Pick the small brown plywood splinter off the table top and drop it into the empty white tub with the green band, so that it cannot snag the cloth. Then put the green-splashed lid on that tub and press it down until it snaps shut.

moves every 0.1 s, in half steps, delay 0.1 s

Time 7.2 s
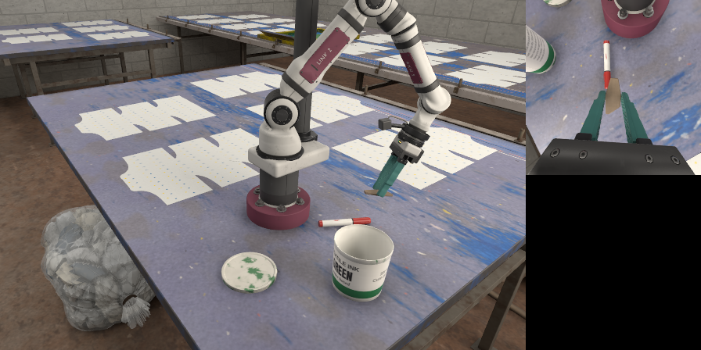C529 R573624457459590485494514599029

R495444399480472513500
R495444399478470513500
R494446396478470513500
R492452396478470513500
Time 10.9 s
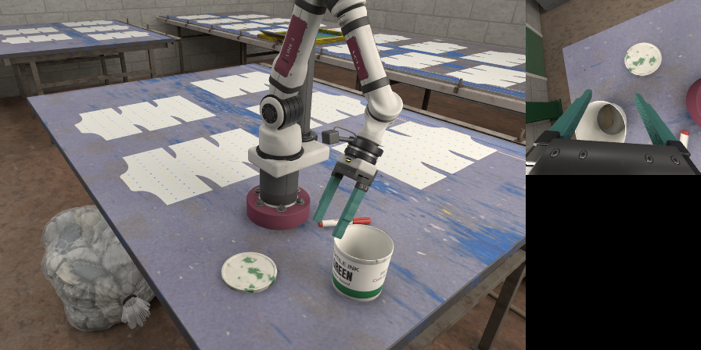C529 R530615404460586467474524594080

R449564499518530481500
R452570500518530481500
R456574502518530481500
R460574503516528483500
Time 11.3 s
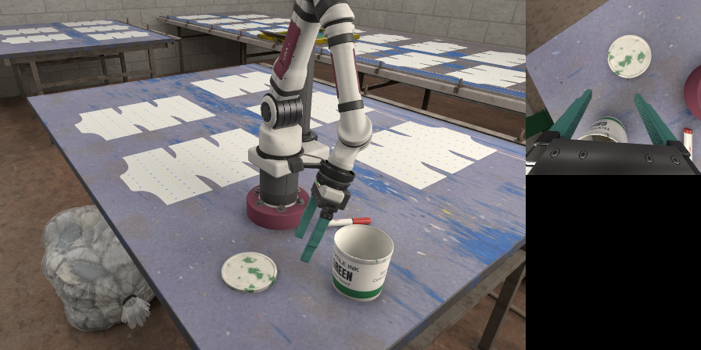C529 R519628403468594488497512599080

R464568503513524484500
R471556502510520487500
R482534501506514491500
hold
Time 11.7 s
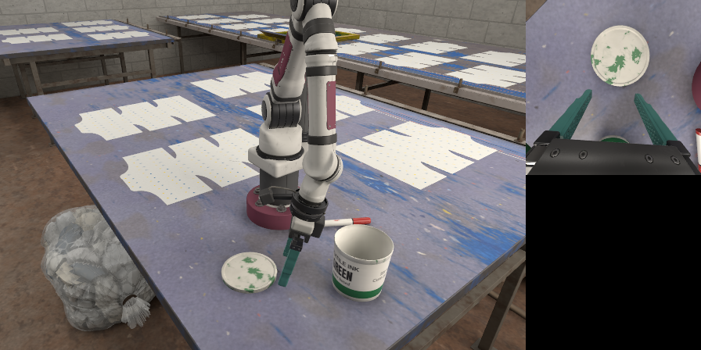C529 R512642404478598503516501599080

hold
hold
R497510503
R495520507
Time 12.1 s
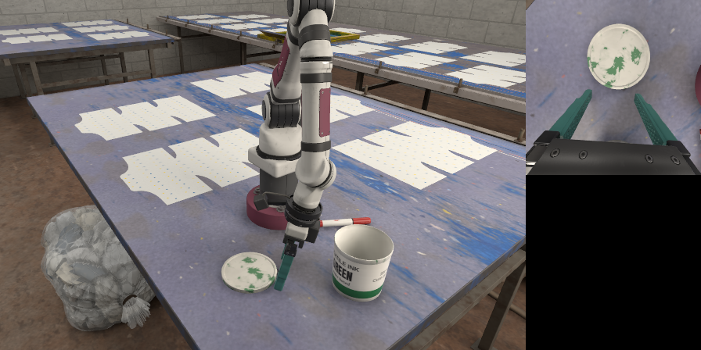C529 R511643404480598504518500598080

R487518510
R480508507
R472502506
R467500506
